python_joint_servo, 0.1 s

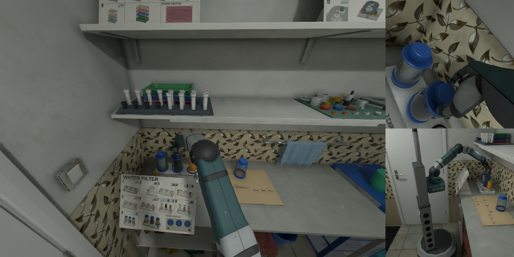R joints -4 47 74 22 0, 769 69 198, 0 0 -100, 100 8 0, 34, tips 12 13 125, 16 79 125, 7 45 70. Torso joints 731. Base. Camera 27 149 847, 83 -23 -50, -27 -96 0
arm.servo_j([-0.076, 0.827, 1.283, 0.385, -0.003])
arm.gripper.move(0.034)
arm.move_thumb(0.012, 0.013, 0.125)
arm.move_index(0.016, 0.079, 0.125)
arm.move_middle(0.007, 0.045, 0.070)
torso.move(0.731)
base.move(0.000, 0.000, 0.000)

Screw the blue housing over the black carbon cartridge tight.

arm.gripper.move(0.027)
arm.move_thumb(-0.007, 0.019, 0.125)
arm.move_index(0.035, 0.073, 0.125)
